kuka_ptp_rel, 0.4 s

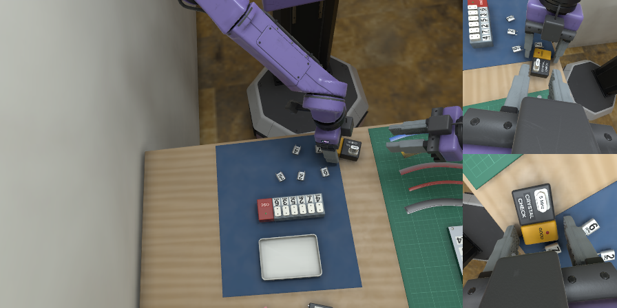R joints 129 15 37 101 -35 -46 -2, 511 -64 803, 10 18 -98, 90 -43 1, 64. L joints 84 25 100 58 -11 -104 -49, 569 34 916, -35 -74 -57, -91 42 1, 30. Torso joints 624. Camera 887 -254 1680, -42 -6 -91, 14 98 -13

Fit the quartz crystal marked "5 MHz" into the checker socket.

R: PTP_REL {A1 1.65, A2 1.67, A3 1.75, A4 0.31, A5 0.95, A6 -3.50, A7 1.14}
L: PTP_REL {A1 -0.02, A2 0.05, A3 0.00, A4 0.13, A5 -0.07, A6 0.10, A7 -0.01}
